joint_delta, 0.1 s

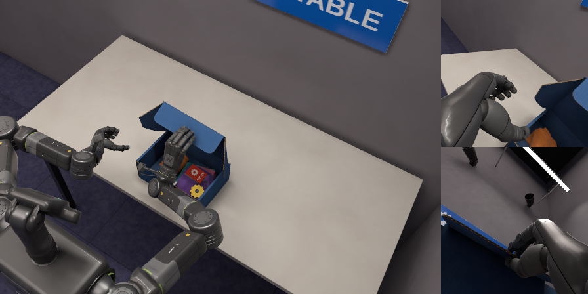R joints 83 10 -114 80 -53 -97 120, 620 7 1095, 99 1 14, -14 0 99, 0, tips 16 35 125, 23 51 126, 5 51 124, -12 50 121, -27 53 109. L joints 87 50 -85 137 25 -105 162, 485 193 1054, 75 -32 -57, -40 -92 0, 66, tips 15 -6 125, 21 -87 126, 4 -87 126, -13 -88 122, -27 -90 109. Torso joints 283. Base. Camera -141 -565 2297, 52 29 -81, 54 -84 4

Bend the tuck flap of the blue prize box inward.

R492507519509499515487499t500501500i500499499m500499499r500499500l500501500 L499500499499499501500501t500500500m500500500r500500500l500500500 B500500500
